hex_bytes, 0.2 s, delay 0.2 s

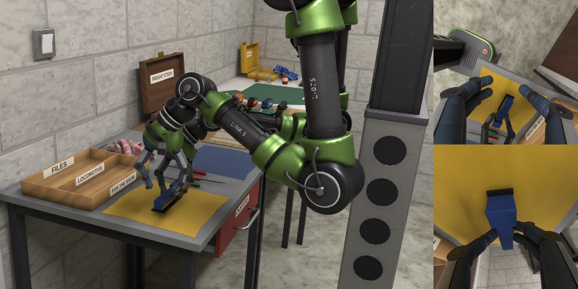R -100 537 1146, -16 88 -45, 93 -2 -38, 21, tips 0 -20 146, 12 18 147, -12 18 146. L -104 439 973, 0 100 0, -100 0 2, 43, tips 0 31 145, 12 -29 147, -12 -29 147. Base. Camera 1381, 2 33 94, 100 -5 0

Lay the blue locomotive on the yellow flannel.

800800800800800800B3A80079C80180085F80080085F801800800800800800800A79800800800800800800800800800800800800
